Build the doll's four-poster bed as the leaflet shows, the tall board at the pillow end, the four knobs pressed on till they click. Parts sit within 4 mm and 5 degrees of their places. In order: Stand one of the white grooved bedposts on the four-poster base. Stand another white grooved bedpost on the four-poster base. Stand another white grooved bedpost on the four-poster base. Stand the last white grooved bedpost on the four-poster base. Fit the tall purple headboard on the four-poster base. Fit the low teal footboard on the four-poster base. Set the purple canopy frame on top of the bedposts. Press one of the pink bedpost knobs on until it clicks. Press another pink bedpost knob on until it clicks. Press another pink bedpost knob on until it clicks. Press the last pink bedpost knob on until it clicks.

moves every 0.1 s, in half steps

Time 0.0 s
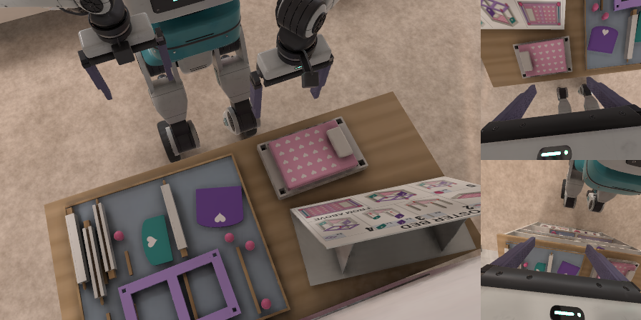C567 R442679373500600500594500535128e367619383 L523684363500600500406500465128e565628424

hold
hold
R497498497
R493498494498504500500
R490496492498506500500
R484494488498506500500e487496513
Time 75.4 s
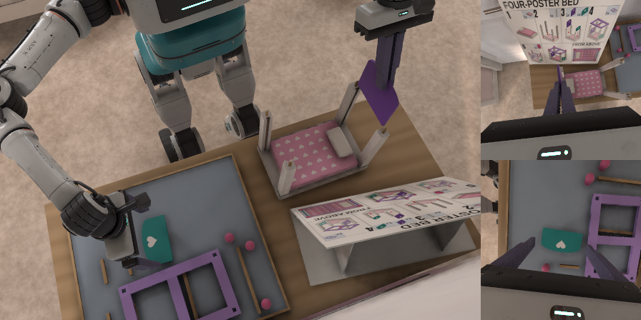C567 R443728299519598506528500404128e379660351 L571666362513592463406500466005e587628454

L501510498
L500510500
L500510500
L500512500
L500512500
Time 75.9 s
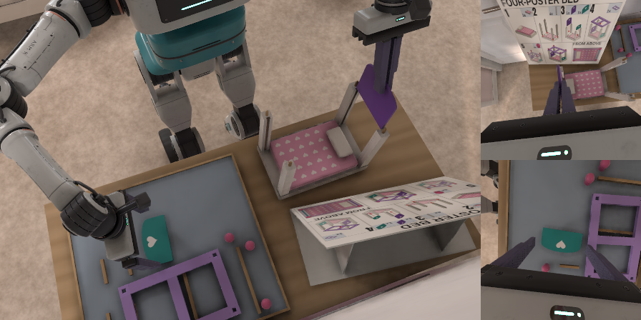C567 R443728299519598506528500404128e379660351 L571669362514592463406500466005e588629454

L500510500
L500510500
L500510500
L500508500
L500508500
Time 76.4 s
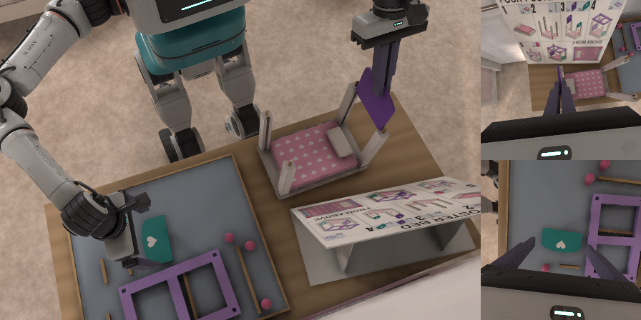C567 R443728299519598506528500404128e379660351 L571672362514592463406500466005e589630454

L500506500501500498500
hold
hold
L500502500
L500518500e501500504
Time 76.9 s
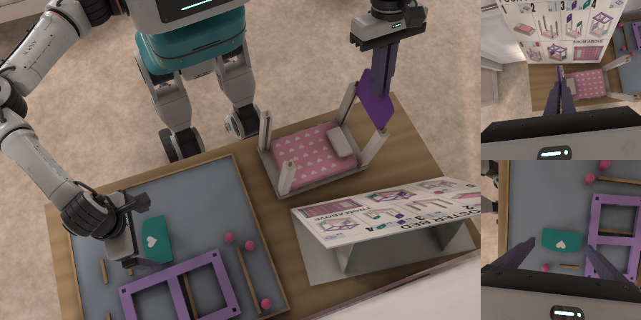C567 R443728299519598506528500404128e379660351 L571673362514592463406501466005e589630454

L500534500
L500544500
L499552502
L500554500
L500554500
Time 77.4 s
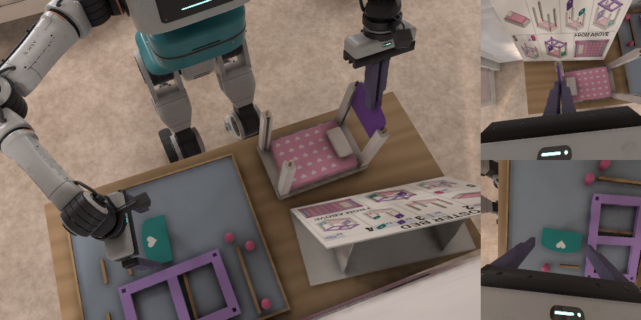C567 R443728299519598506528500404128e379660351 L571687362514592463406501466005e591634455

L500554500
L499554502
L499554502e506514502
L500554500e504512499
L500552500e505516497
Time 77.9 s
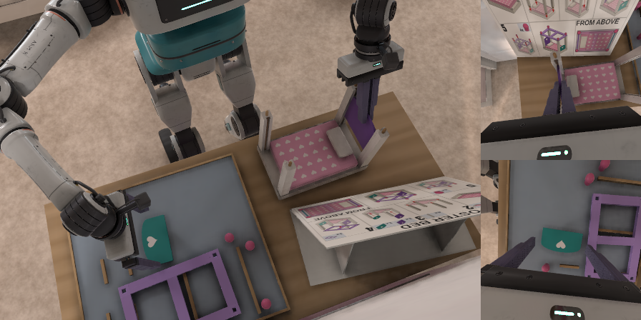C567 R443728299519598506528500404128e379660351 L571700362514592463406501466005e593639455

L500552500e507520498
L500546500e505514497
L500538500
R500500500 L500526500
L499516502
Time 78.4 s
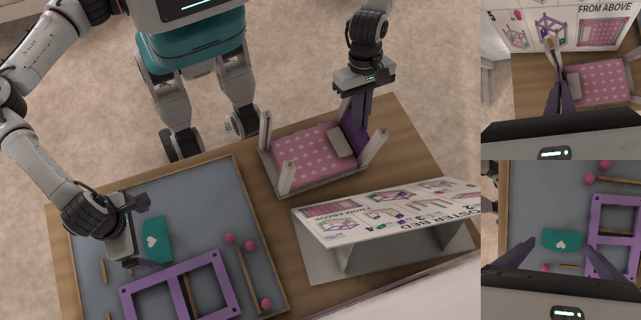C567 R443728299519598506528500404128e379659351 L571712362514592463406501466005e594643454

L500506500
hold
hold
L500500500
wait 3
R500512500499502498500 L500500500500500500515
R501526498497504495500
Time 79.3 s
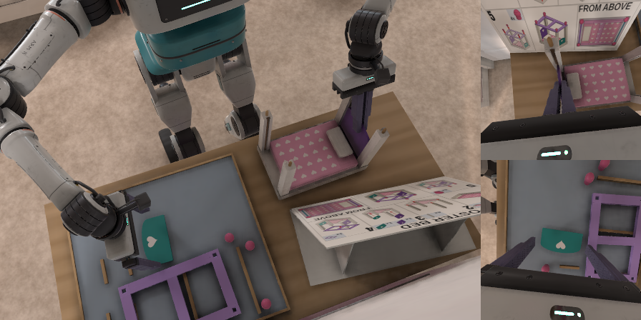C567 R443730299521598505527499404128e379660351 L571712362514592463406501466006e594643454

R502536501
R504536501
R504528501
R502518501
R500508500
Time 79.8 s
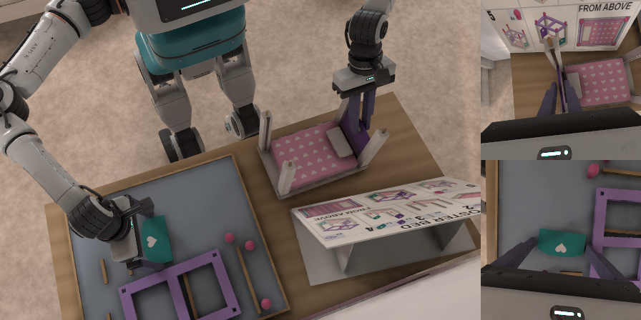C567 R443737299521598505526499404128e378663351 L571713362514592463406501466020e594643454

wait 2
R500500500500500500460
R500500500500500500460
R500500500500500500460
R500502500500500500460
R500502500500500500490
R500502500500500500490
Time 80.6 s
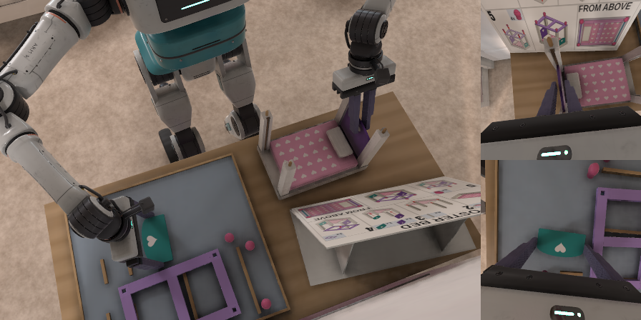C567 R443737299521598504526499404118e378663351 L571713362514592463406501466020e594643454

R500500500500500500490
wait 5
R500482500 L499484504
R502460501500502500500 L496464507500500500504
R505440504503510497500 L486448506498500501500
R510434507506522493500 L471442500495500503500
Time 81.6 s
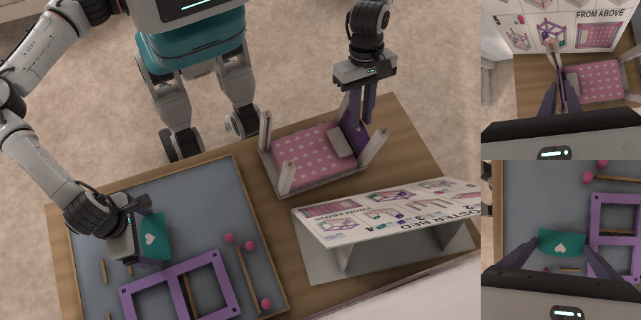C567 R444729299523597504523499403118e378661351 L570706363514592462406500466024e594642456

R518442511511536489500 L447446489491498502500
R523454515516546486500 L425454479489498503500e483468472
R525458515521552485500 L412460473486500504500e477466464
R527460516521552483500 L407462470484500506500e475468462
R527460516523550484500 L407462470484500506500e472470459
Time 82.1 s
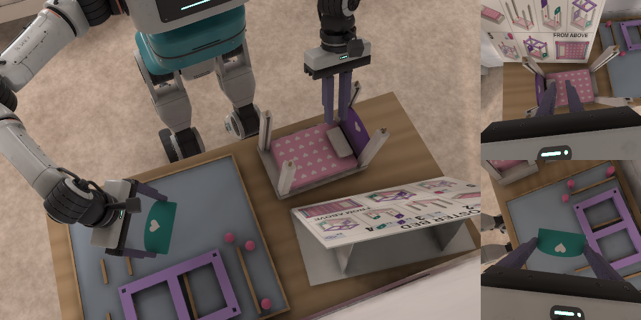C567 R450716303537593506480514403118e374658354 L549693357511587452406493466024e589633448

R525458515525550484500 L407462468484500506500e467470455
R525460515527550485500 L405462467484500506500e463470454
R525460515529550485500 L405462469484500506500e459470453
R527460516529548485500 L407462470483500508500e456470456
R527458516531546486500 L407462470483500508500
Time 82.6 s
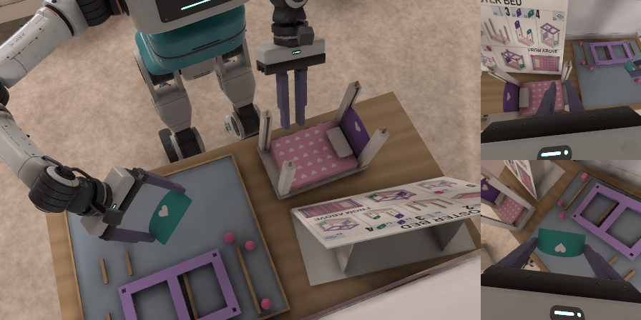C567 R457705308553584508443543430118e370657356 L523682348508579439407483467024e578624435

R525458515533544484500 L407462470484500506500
R525460515535544485500 L405462469484500506500
R525460515537544486500e487490511 L405462469483500508500
R524458517539542486500 L407462470483502508500
R525458515539540486500 L407460470481502507500
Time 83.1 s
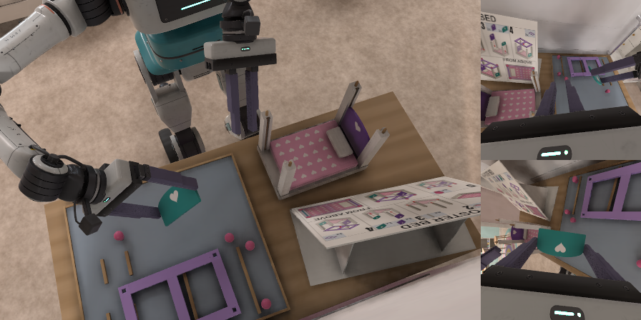C567 R464693312568573510430568478118e366655359 L497671340503569428409473470024e561618423

R525458515541538487500 L409462470484500506500e431478470
R523458515543536487500 L414464472486500506500e432480475
R523458515543536487500 L425470473486502506500e441490479
R525458515545534488500 L454490472491502504500
R524458517545532488500 L482506476
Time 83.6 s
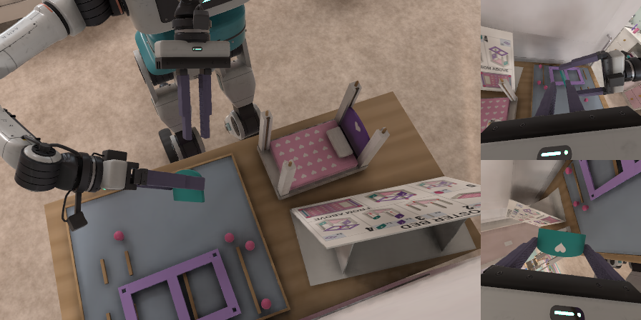C567 R471682317579560511440573532118e364654360 L476664332500560420410465474024e544614416

R523460515543530487500 L496508484498500501500
R519464514541526489500
R514472508531518492500
R511484505518510495500
R505492504509504496500
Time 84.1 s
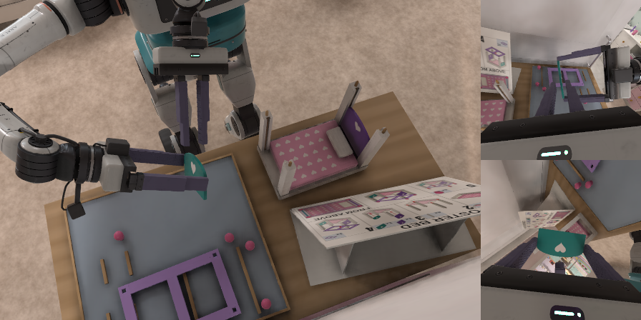C567 R476673319586549511456562565118e363654361 L476665330500559419410464474024e544615415

hold
hold
hold
L502510486501500498500
L502520471501500496500
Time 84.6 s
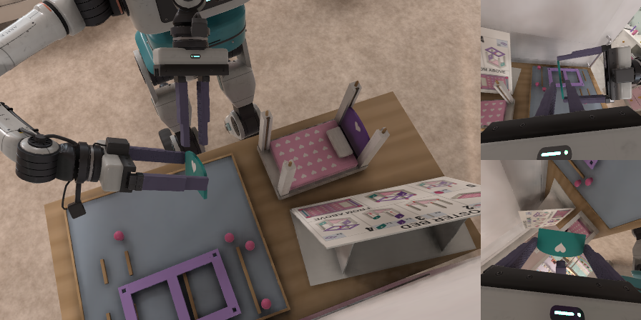C567 R476673320587548512457561566118e363654362 L476665329500559419410464474024e543616414

L500526465501500496500
L500524465
L500520471
L501514482
L500508492
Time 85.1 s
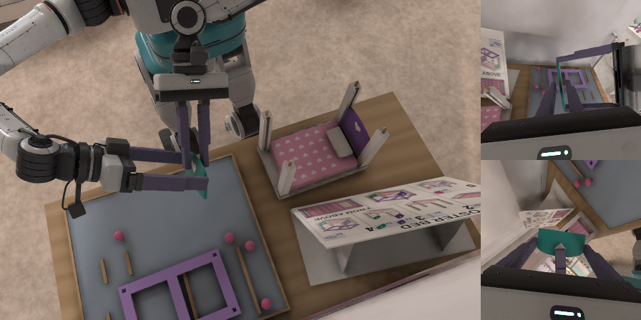C567 R476673320587548512457561566118e363654362 L476671320501560420409467474024e541620410

hold
L500498500
L500498500500502500476
hold
hold
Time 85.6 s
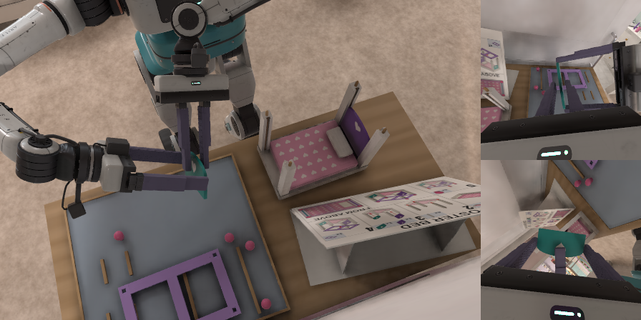C567 R476673320587548512457561566118e363654361 L476672320501560420409467475018e541620410

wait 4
R500500500
hold
hold
R500500500500500500510
hold
L500500500
hold
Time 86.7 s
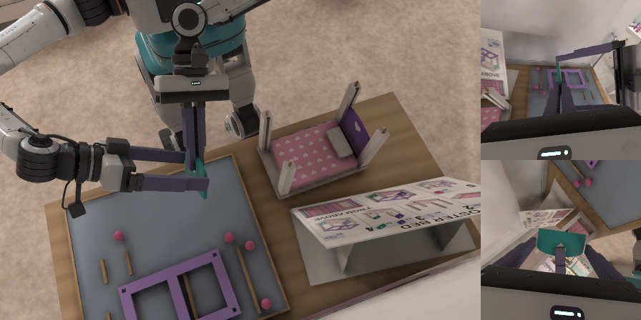C567 R476673320587548512457561566128e362654362 L476672320501560420409467474005e541620410

hold
hold
R490496499
R474486497
R456486488501502504500 L509500505504500499500
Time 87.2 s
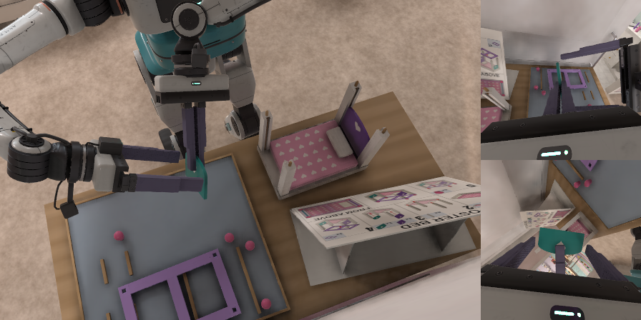C567 R472671319587549512457561566128e361654362 L476672320501560420409467474005e541620410

R443502474504504516500 L525500513513500497500
R447534458508508529460 L547500524524500496500
R462572444511512541460 L569500534535500495500
R470594436511514549460e553474467 L584498542543502494500
R473600434511518551460e565472462 L590498548548502493500
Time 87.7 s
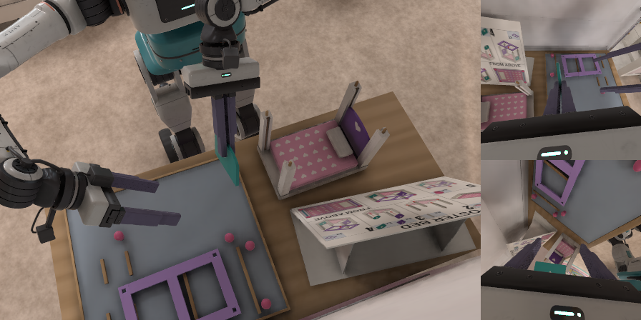C567 R460687305566574509447538576089e368650358 L493671329503581441408480467005e550620414

R471600432508520552460e573478462 L591498553550502493500
R470600431506522552460e581484463 L593496553552504494500
R470600431504522551460 L589498552549504495500
R470598431502524552473 L580504548543502495500
R471594434499524549500 L557514533530502496500
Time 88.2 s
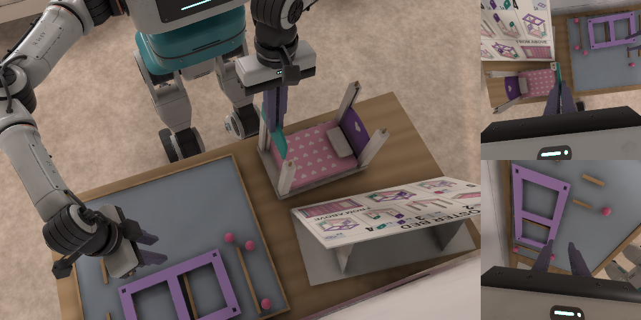C567 R451713286526596504453509588038e391647348 L516671343505598480406497466005e556623415

R472588438497522547500 L529524516516500496500
R475572447495518538500 L509524505
R486550463494514527500
R491528479495508517500 L498502499500500500500
R496512491
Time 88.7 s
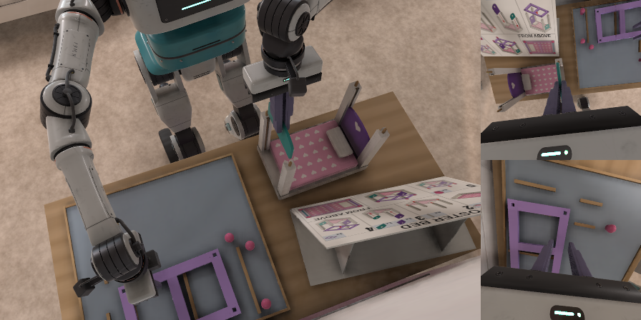C567 R447727276500600500463500593038e416656345 L519675344506599484406500465005e557625414

L500500500
hold
hold
L500502500
L500506500
L499510502
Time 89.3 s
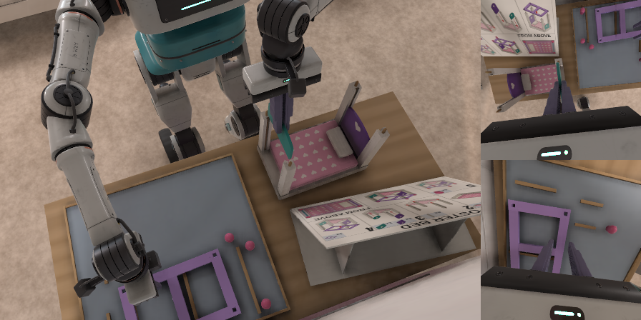C567 R447728276500600500463500593038e416656345 L519676344506599484406500465005e557625414

L499512502
L500512500
L500512500
L499510502
L499510502
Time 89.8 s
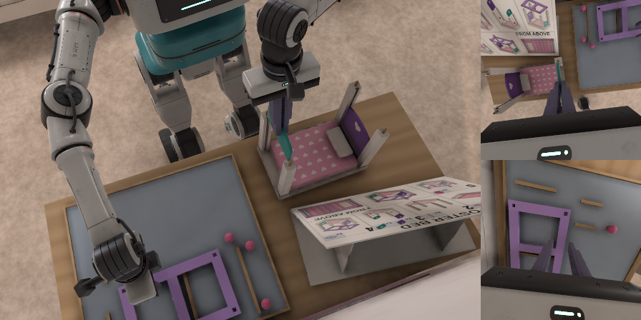C567 R447728276500600500463500593038e416656345 L518679344506599484406500465005e558626414

L500510500
L500512500
L500512500
L500510500500502500500
L500510500
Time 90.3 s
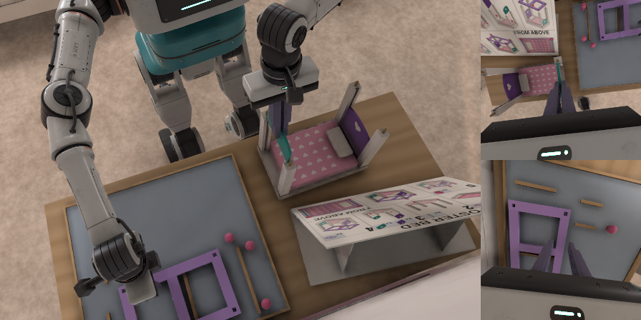C567 R447728276500600500463500593038e416656345 L518682344506599484406500466005e559627414

L500510500
L500508500
L500508500
hold
hold
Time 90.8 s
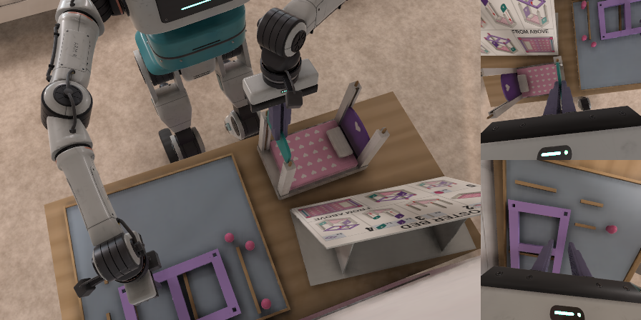C567 R447728276500600500463500593038e416656345 L518684344506599484406500466005e560628414

hold
L500516500
L500536500
L500548500e509514496
L500552500e509514496
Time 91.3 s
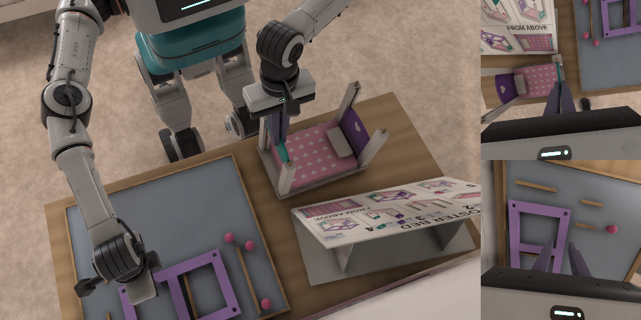C567 R447728276500600500463500593038e416656345 L518692344506599484406500466005e561631413

L500554500e509518496
L500554500
L500554500
L500552500
L500554500
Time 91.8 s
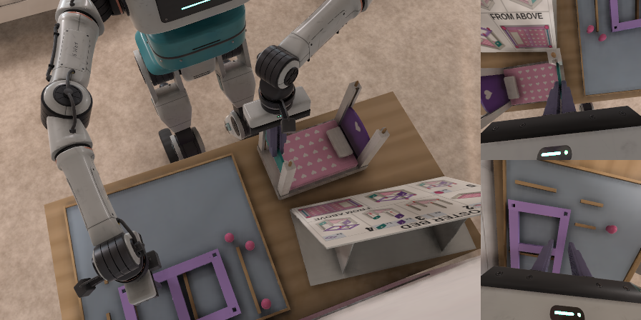C567 R447728276500600500463500593038e416656345 L518707344506599484406500466005e563637412

L500552500
L500552500
L499552502
L500546500
L500538500
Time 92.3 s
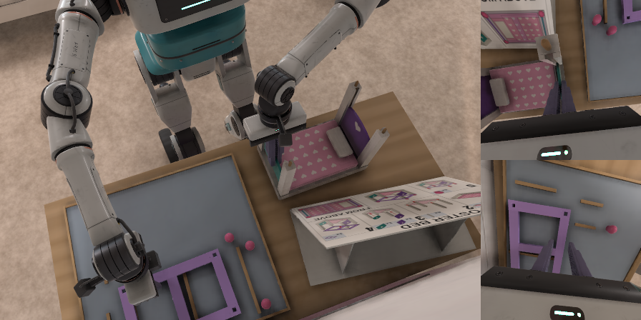C567 R447728276500600500463500593038e416656345 L518721344506599484406500466005e565643410

L500526500
L500516500
L500506500
hold
hold
L500500500
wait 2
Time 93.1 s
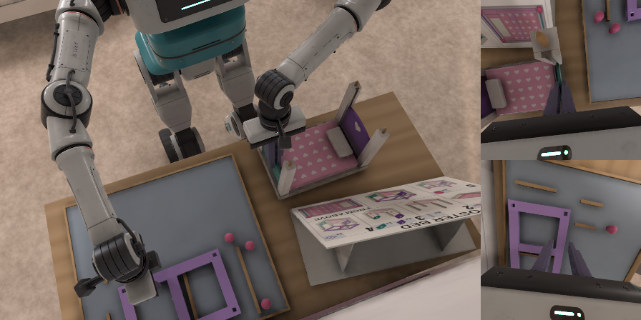C567 R447728276500600500463500593038e416656345 L518723344506599484406500466005e565645409

hold
R502512501 L500500500500500500515
R502526501500502500500
R502536501
R501536498
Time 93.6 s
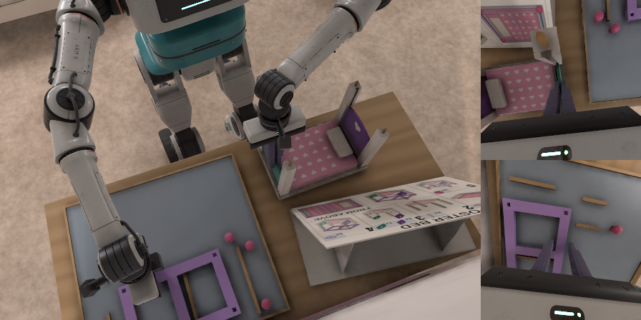C567 R447734276500600500464500593038e416658345 L518723344506599484406500466013e565645409

R500528500
R500518500
R500510500
hold
hold
R500500500500500500462
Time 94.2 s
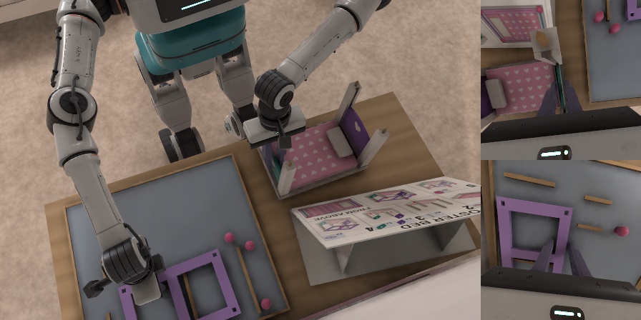C567 R447737276500600500464500593038e416660344 L518723344506599484406500466020e565645409

hold
hold
hold
hold
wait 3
R500480500 L500480500
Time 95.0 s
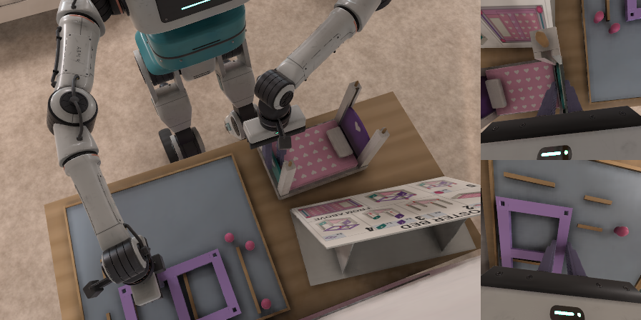C567 R447737276500600500464500593023e417661344 L518723344506599484406500466020e565645409

R500458500 L501456502
R501430498 L504430507
R502410501 L513416514
R508398508 L531412523502500501500
R516398517 L551418533
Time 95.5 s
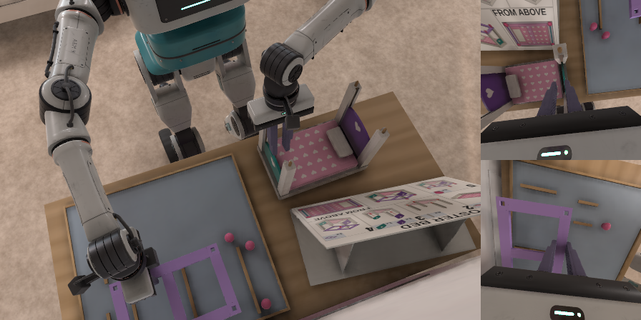C567 R448717277500600500464500593023e417651345 L522704347506599484406500466020e567637415

R529406531 L565430541502500501500
R541416545 L574440546e545478561
R553430556 L578444547504500501500e543482562
R561442565 L580446549e541488561
R564452568 L581454550e540496563
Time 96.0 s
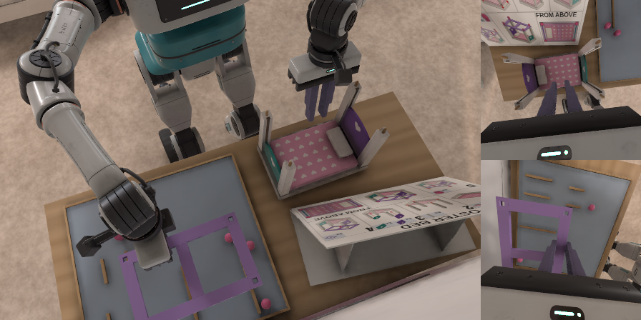C567 R460696290500600499464501593023e414637349 L542687360505599485406499466020e580632432

R567458571 L585464551502500499500e538502565
R571464574 L589474552504500499500e536510564
R570468576 L591484555e534516564
R570472576 L591496555504500501500e533522566
R570474576502502499500 L591510555e531526567
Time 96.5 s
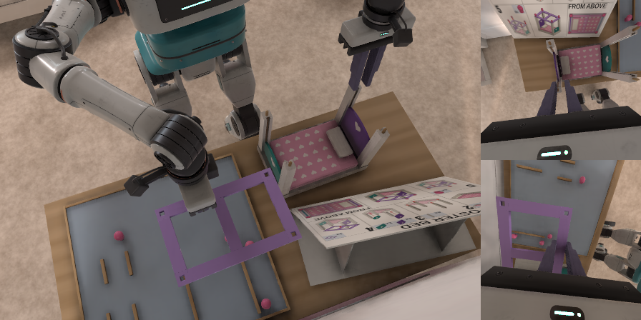C567 R479686310500600499464501593023e418628354 L566681375504599487406499467020e590635450

R573476574 L591522555
R572480576500500500500 L589530552502498499500
R572484576 L587534552
R572486576e547480526 L583536551504500499500
R572488576e550482529 L569542542
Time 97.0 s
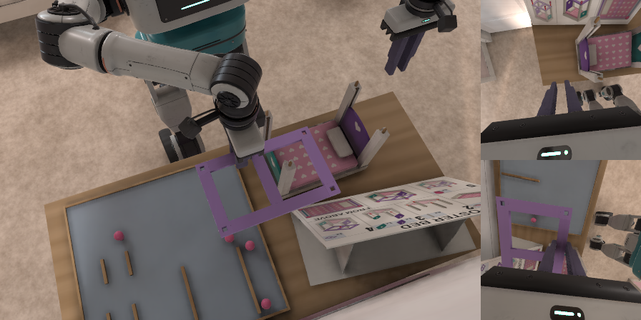C567 R499681332499600500465500594023e429622359 L591689390504599490406500466020e596645468

R572492576 L551548531
R574496577501502498500 L529544516
R574498577 L509534505
R572498576 L500520500500500500500
R572498576
